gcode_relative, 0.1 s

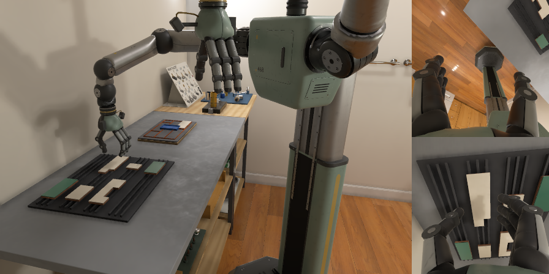R 612 -328 78, -3 1 -100, -79 61 3, 64, tips 0 -41 145, 23 40 147, 0 40 147, -23 40 147. L 443 201 423, 0 0 -100, 0 -100 0, 126, tips 0 76 145, 23 -74 147, 0 -74 147, -23 -74 147. Base. Camera 742 821 537, -39 -85 -35, -91 41 0

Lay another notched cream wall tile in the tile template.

T1 G91 G1 X1.7 Y1.2 Z-2.2 A0.0 B0.0 C0.0 S64.3
